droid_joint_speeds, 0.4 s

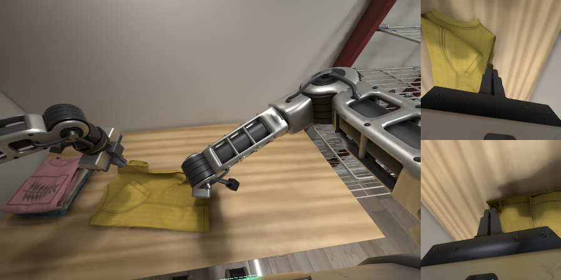R joints 84 9 -118 112 -127 76 34, 356 -13 867, 35 -6 -94, -92 16 -35, 2. L joints 72 63 -87 118 -111 75 137, 409 250 935, 18 -3 -98, 97 -17 18, 3. Torso joints 475. Base. Head -6 49. Camera 118 -8 1346, 66 -7 -75, -10 -99 0

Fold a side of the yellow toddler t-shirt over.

[-0.02, -0.08, -0.06, 0.09, -0.17, 0.15, 0.20, 0.96, 0.01, 0.28, -0.16, 0.38, -0.23, -0.19, 0.19, 0.96, 0.000, 0.000, 0.000, 0.000, 0.00, 0.00]
